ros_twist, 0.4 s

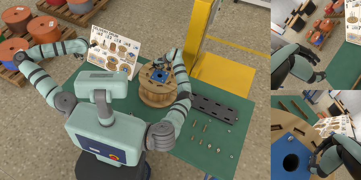R 583 -68 206, 0 0 -100, 17 98 0, 4, tips 15 26 91, 15 49 92, 5 37 57. L 398 377 348, 0 0 -100, -41 -91 0, 27, tips 13 -20 104, 18 -59 105, 3 -59 105. Base. Camera -332 -259 1289, 54 21 -82, 34 -94 -1

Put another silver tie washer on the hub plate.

right_twist: {linear: {x: 0.005, y: 0.006, z: -0.005}, angular: {x: 0.00, y: 0.00, z: 0.00}}
right_gripper: {position: 0.001}
right_thumb: {thumb_x: 0.000, thumb_y: 0.000, thumb_z: 0.000}
right_index: {index_x: 0.000, index_y: 0.000, index_z: 0.000}
right_middle: {middle_x: 0.000, middle_y: 0.000, middle_z: 0.000}
left_twist: {linear: {x: 0.000, y: 0.000, z: 0.000}, angular: {x: 0.00, y: 0.00, z: 0.00}}
left_gripper: {position: 0.027}
left_thumb: {thumb_x: 0.000, thumb_y: 0.000, thumb_z: 0.000}
left_index: {index_x: 0.000, index_y: 0.000, index_z: 0.000}
left_middle: {middle_x: 0.000, middle_y: 0.000, middle_z: 0.000}
cmd_vel: {linear: {x: 0.000, y: 0.000}, angular: {z: 0.000}}
